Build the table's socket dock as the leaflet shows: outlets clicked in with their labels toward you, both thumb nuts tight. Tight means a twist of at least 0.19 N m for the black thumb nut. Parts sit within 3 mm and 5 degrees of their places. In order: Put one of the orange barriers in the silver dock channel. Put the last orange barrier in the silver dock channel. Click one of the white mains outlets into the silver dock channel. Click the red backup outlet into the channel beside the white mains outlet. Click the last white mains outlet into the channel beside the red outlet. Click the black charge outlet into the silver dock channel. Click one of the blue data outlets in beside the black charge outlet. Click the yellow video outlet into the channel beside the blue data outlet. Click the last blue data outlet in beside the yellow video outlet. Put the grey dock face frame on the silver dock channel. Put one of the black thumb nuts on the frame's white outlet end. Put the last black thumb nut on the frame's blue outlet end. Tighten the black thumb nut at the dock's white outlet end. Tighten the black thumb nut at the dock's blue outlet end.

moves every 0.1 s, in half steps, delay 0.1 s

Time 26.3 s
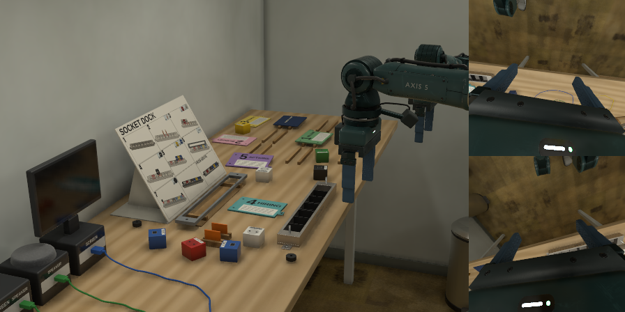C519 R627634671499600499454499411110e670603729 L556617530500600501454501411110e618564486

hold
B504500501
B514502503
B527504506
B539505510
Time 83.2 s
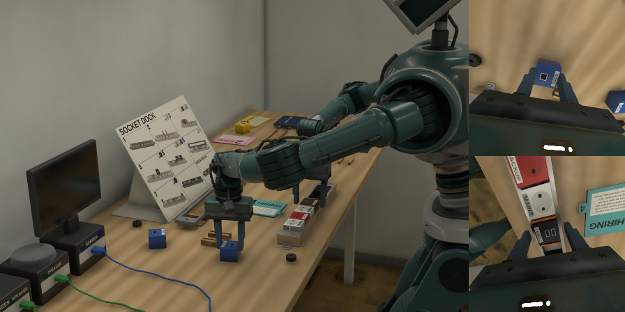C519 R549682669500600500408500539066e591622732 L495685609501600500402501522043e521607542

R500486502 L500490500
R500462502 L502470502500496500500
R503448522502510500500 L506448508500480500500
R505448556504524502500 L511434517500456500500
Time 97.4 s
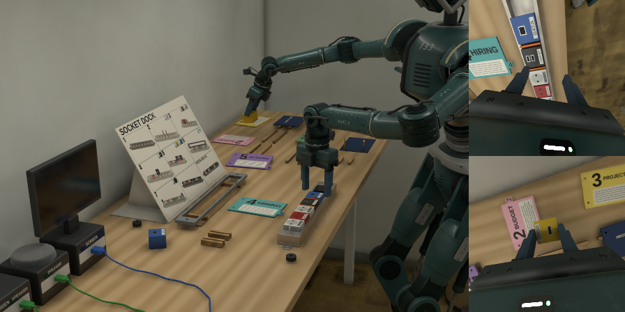C519 R513666861465590527544490589043e607603842 L554670659500600500565500424066e607607606

R555502390497450476500 L493496382500568498500
R555500392495450478500 L493496382500568498500
R553500392495450480500 L491496381500568500500
R553500390495450480500 L491498379500568500500
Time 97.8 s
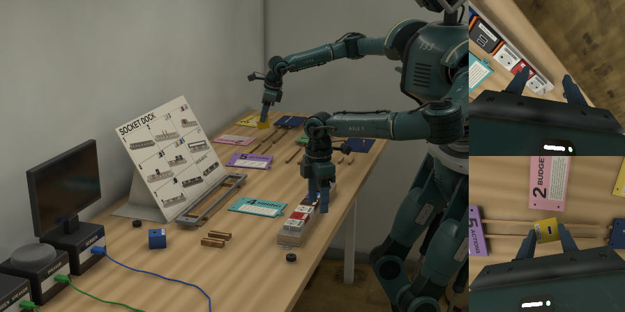C519 R525666838474595515506487599043e612600846 L551670632501600500518500402066e617604597

R553500390493448482500 L493498380500568500500e523484485
R553498390491448484500 L495498386498566500500
R553498392491448486500 L493496394498562500500
R553498390489448487500 L494496408500556500500
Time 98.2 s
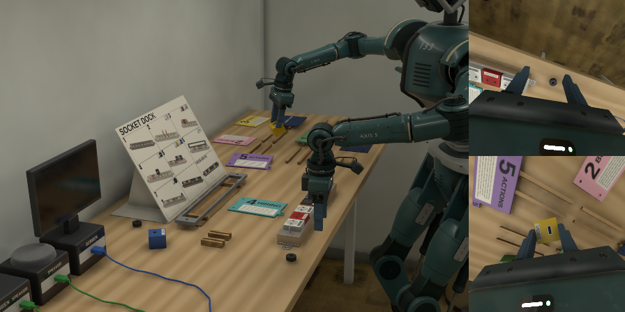C519 R536665813483599502467492594043e612600846 L549669606500600500468500405066e623601593

R553498390488448489500 L495498426500544500500
R553498392486448491500e477506487 L496500452498528500500
R553498392486448493500 L497500480498514500500
R551496392484448495500
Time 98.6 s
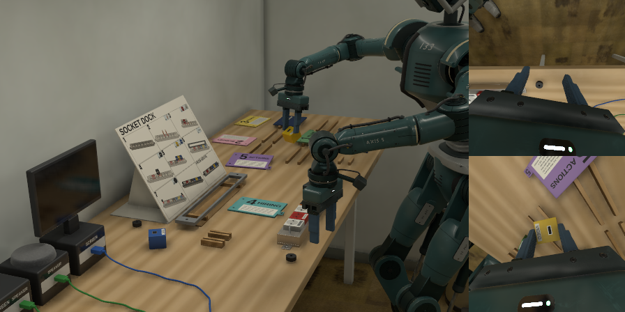C519 R547665789492599489433503574043e609602844 L548669589501600500439500421066e622601594

R553496392484448495500
R551494394482450497500
R551494394482450499500
R553496394480450501500
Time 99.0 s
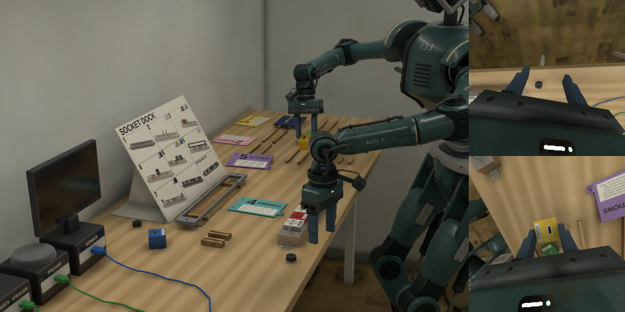C519 R558664765502597476410511541043e602606839 L548669589501600499438500422066e622601594

R553496392478452503500
R553494394478452505500
R551494394478452505500e458526450
R549494398478456507500
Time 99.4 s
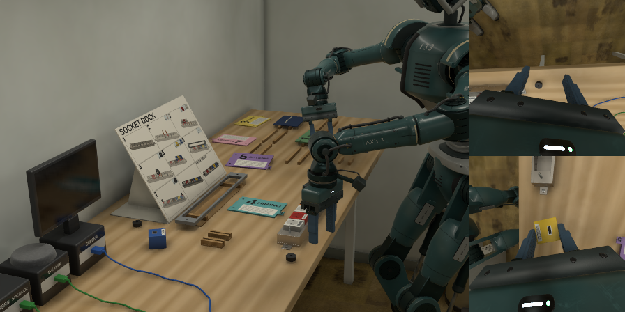C519 R570663741510593464401512502043e594613831 L548669589501600499438500422066e622601594

R546494404478460509500
R542494418480464507500
R533496435482472505500
R520498459488482503500
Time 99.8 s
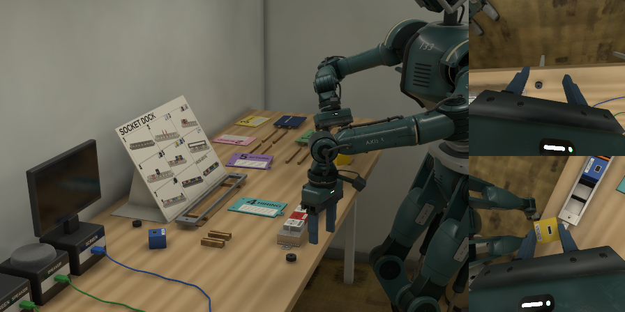C519 R580662720518587454405504470043e586619819 L548669589501600499438500422066e622601594

R509498482
hold
R500500500
hold
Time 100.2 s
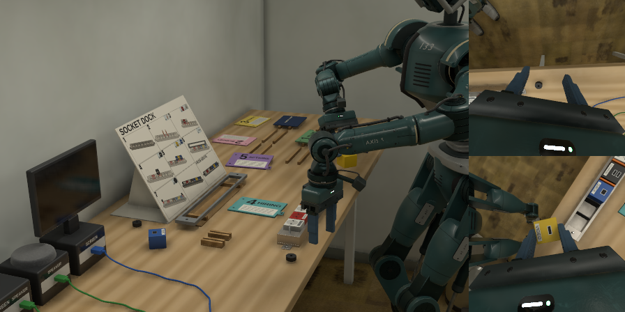C519 R582661714520585451407500462043e584621815 L548669589501600499438500422066e622601594

B500501499
B501503496
B502507491
B503511486
B503514482
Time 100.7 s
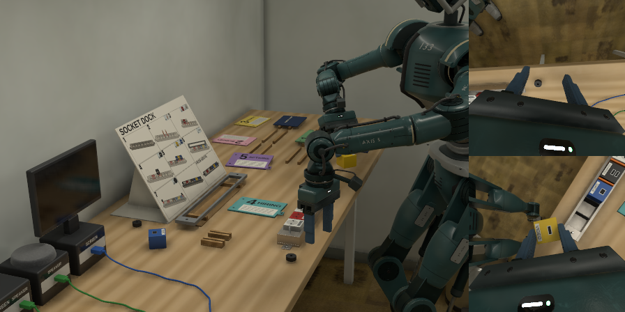C519 R582661714519585451407500464043e585621815 L545669589500600499436500423066e620601593

B504517478
B505521474
B506524470
B507526466
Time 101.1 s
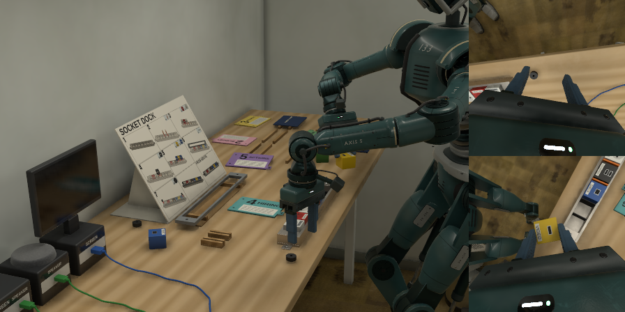C519 R581661711516585450404500471043e591621812 L535669589500600499431500428066e611601588

B508528462
B509531460
B509533458
B509534455
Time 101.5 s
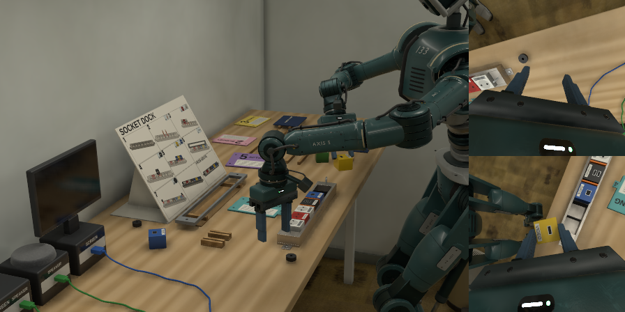C519 R578661708510585448402500482043e600621807 L518669592500600499423500436066e594601582

B510535453
B510537453
B510538452
B511538451
